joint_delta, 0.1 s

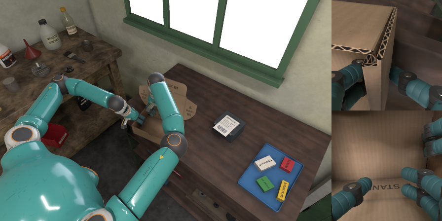R joints 117 27 -69 61 91 -93 -45, 589 36 927, 2 7 -100, -23 97 6, 35, tips 0 -27 146, 12 25 147, -12 26 147. L joints 98 62 -71 118 63 -79 5, 538 128 853, 42 -4 -91, -21 97 -14, 5, tips 0 10 144, 12 -12 146, -12 -13 146. Torso joints 395. Base. Camera 116 -459 1735, 48 45 -75, 65 -76 -4

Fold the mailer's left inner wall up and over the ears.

R549396472363511490476504t500498500i500503500m500502500 L502501501502500499501495t500493497i500504499m500507497 T499 B500500500
